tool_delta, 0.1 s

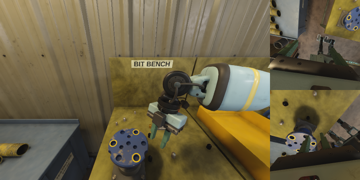R 81 291 218, -17 97 -15, 64 0 -76, 33. L -296 88 86, 0 100 0, 100 0 0, 110. Base. Head 0 24. Camera 472, 0 41 91, 100 0 0

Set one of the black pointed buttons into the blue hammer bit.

R520493535505496517500 L500500500 B500500500
